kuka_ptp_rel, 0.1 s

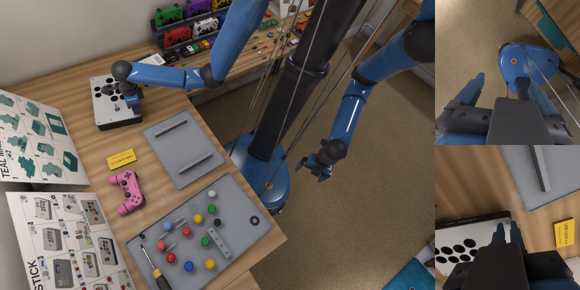R joints 57 10 92 0 -103 168, 310 -566 869, 0 0 -100, 70 72 0, 15. L joints 0 -40 120 0 -80 0, 180 216 792, 0 0 -100, 0 -100 0, 94. Torso joints 747. Base. Camera 739 -33 1734, -45 -15 -88, -45 89 8

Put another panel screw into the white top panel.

R: PTP_REL {A1 0.01, A2 2.01, A3 1.14, A4 0.00, A5 -3.18, A6 -0.01}
L: PTP_REL {A1 -0.26, A2 0.05, A3 0.00, A4 -0.03, A5 -0.06, A6 0.26}
